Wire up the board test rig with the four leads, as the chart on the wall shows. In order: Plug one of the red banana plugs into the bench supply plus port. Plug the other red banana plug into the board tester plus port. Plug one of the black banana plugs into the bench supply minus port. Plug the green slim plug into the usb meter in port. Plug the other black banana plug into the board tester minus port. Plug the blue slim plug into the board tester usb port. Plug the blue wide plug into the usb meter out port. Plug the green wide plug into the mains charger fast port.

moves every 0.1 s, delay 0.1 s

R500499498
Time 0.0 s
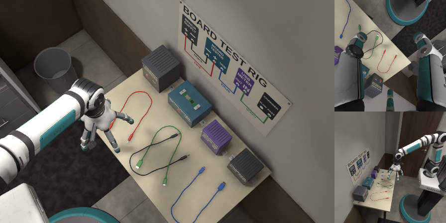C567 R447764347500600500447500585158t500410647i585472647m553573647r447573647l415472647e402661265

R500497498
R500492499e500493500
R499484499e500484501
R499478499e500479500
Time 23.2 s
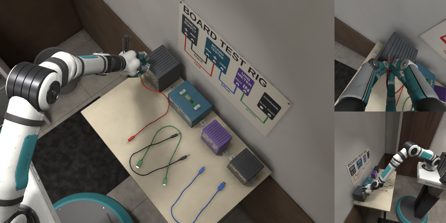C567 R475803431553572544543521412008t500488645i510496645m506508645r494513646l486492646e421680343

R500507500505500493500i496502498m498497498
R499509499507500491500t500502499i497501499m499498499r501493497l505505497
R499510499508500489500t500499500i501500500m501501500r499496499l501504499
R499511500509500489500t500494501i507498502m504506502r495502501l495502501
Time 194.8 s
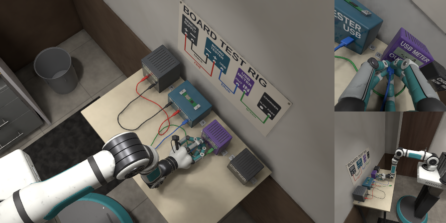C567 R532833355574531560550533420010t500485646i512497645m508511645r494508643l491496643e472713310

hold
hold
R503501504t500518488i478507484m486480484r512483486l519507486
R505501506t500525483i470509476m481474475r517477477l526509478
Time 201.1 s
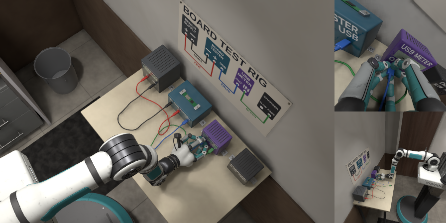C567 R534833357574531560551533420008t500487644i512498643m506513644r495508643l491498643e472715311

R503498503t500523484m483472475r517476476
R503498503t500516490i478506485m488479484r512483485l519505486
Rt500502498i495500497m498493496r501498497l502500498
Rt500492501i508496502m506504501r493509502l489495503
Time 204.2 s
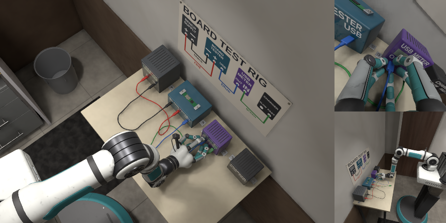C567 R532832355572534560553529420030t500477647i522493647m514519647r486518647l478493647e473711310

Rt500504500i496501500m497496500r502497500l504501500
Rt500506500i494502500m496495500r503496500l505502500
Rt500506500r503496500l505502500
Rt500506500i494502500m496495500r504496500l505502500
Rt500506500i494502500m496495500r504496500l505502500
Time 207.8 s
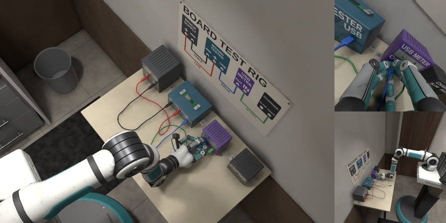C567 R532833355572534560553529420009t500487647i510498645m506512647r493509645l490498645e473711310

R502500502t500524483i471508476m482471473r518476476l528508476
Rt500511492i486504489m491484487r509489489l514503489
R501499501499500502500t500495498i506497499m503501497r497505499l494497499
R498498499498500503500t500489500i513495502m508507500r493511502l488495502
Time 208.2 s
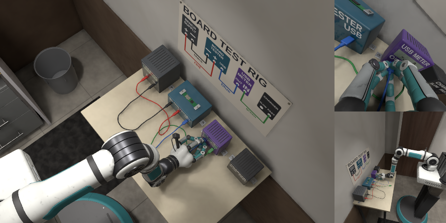C567 R532832355572534560552529420011t500486646i510497645m507513646r493509645l489497645e472710310

R493495495496500504500t500488501i515495503m508508501r493512503l487495503
R489493492495500506500t500492501i510497502m507507502r494511502l490496502
R488489491494500507500t500498501m502503501r498504501l496499501
R487485490494500507500t500501500i501500500r499500500l500500499
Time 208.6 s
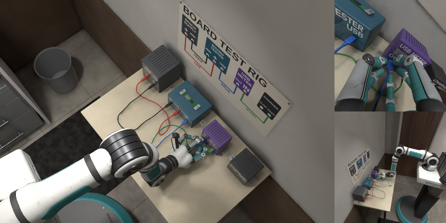C567 R530831353570541558551528419034t500475647i523492647m515520646r486520647l477492647e472704310

R485483489495500507500r501498500l501500500
R485484490495500506500i499500500
R490490493
R494496497498500502500
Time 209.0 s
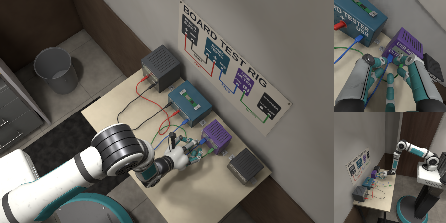C567 R523823347565553554548526416034t500475647i524492646m515520647r486520647l476492647e469689307

R498499500
hold
R500501501
hold
R501501501500500499500t500501500m499499500l501501500
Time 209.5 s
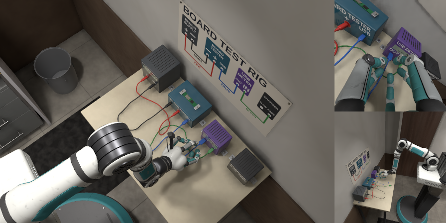C567 R522822347565555553548526416034t500475647i523492646m515520647r486520647l476492647e469688307

R503505503503500497500
R506509506505500494500
R510515510508500490500
R514518513510500488500
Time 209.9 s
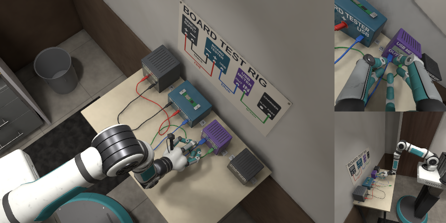C567 R525826349569545557550527418032t500476647i523492646m514520647r486520647l477493647e471697308

R515519514507500491500
R514515513503500496500
R511510511501500498500
R507507507
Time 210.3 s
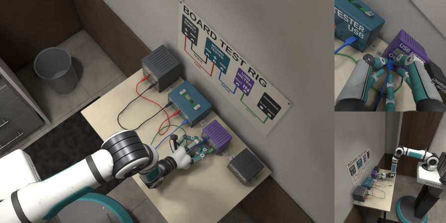C567 R531832354572534560552529420032t500476647i523492646m514519647r486520647l477493647e472710310

R504504504500500500500
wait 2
Rr500499500
Rt500502500i499500500m499498500r501498500l502500500
Rt500505500i496501500m497496500r503496500l505501500
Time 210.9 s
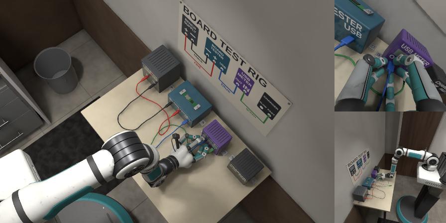C567 R532832355572534560552529420032t500476647i523492646m514519647r486519647l477493647e472711310

Rt500505500m497496500r503496500l505501500
Rt500505500i496502500m497496500r503496500l505502500
Rt500505500i496502500m497495500r503496500l506502500
Rt500505500i496502500m497495500r503496500l506502500
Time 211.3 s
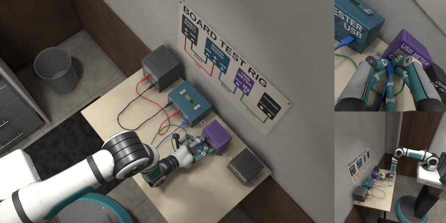C567 R532832355572534560552529420022t500482647i519493646m511516647r489515647l482494647e472711310

Rt500503500i495501500m497495500r504495500l506502500
Rt500499499i495501500m499499499r504495499l505502499
Rt500499499i495501500l502501499
Ri495502500r501499499l501500499
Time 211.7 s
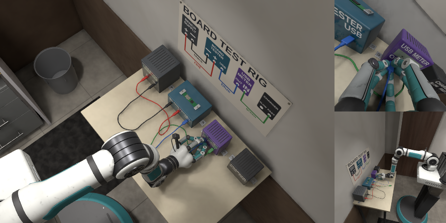C567 R532832355572534560552529420015t500483647i514495647m510513648r492511647l487496648e472711310

Rt500510496i491503494m491488493r507490493l513504493
Rt500517491i482506486m485480486r513482485l523507485
Ri482506486m486480486r514482485
Rr513483486
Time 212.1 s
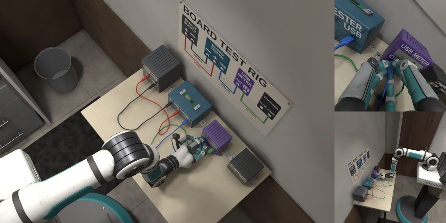C567 R532833355573534560552529420010t500486646i511496645m508511647r493509646l490497646e472711310

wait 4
R499499501
hold
Rt500516491i482506487m486480484r513482485l522507484
Rt500515492i483506488m487481486r513483487l521507486
hold
R499499500
R498499499
R497499499t500516491i481506487m486480484r514482485l522507484
R496500498t500518489i479507485m484477482r515480482l525508482
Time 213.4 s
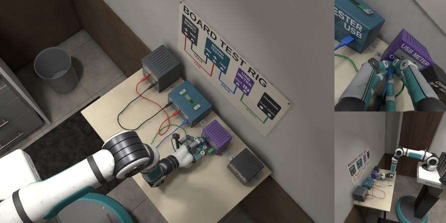C567 R532832355573534560552529420010t500486646i511497645m508512647r493509647l490497647e472711310

Rt500520487i477508482m483475479r517477479l527508479
R496500497t500521486i475508480m482474477r518476477l529509477
Rr517477478
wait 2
R498499500
R500499502
hold
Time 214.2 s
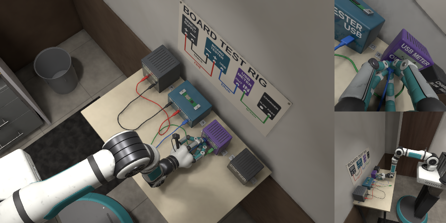C567 R532833355573534560552529420010t500486646i510497645m508512647r494508646l490497646e472711310

R500499501t500518489i478507484m484477481r515479482l525508481
Rt500515491i483505488m487480485r513483486l521506485
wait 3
R501499502
hold
Ri482506487m486479484r514482484l523507484
Rt500518489i479507485m484477482r515480482l525508482
Rt500520487i477507482m483475479r517477479l527508479
Rt500521487i476508481m482474478r517477478l529509478
Rt500518488i479507483m484477480r515479480l525508480
R500499501t500507494i492502493m493488490r507491491l511503490
R499498500500500501500t500494499i507497500m503503498r496506499l493497498
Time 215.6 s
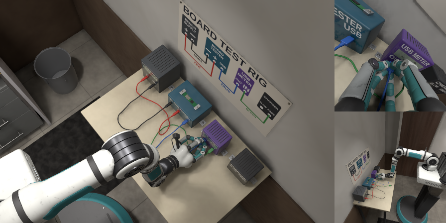C567 R532832355572534560552529420010t500486646i510497644m507512647r493509646l489497646e472711310

R497497498499500502500t500490501i513496502m507508500r493511501l487495500
R493496496497500503500t500489501i515495503m508509501r493512501l487495501
R490495493495500505500t500494501i509497502r494510501l490495501
R488492492494500507500i503499501m502502501r498504501l497499501
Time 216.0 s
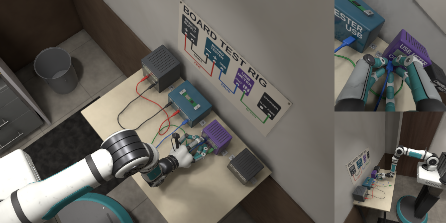C567 R530831353571540558551528419034t500475646i523492646m515520646r485520646l476492646e472705310

R487487490494500507500r500500501
R486484489494500507500t500501500r501498500l502501500
R485483489495500506500
R487486491496500505500
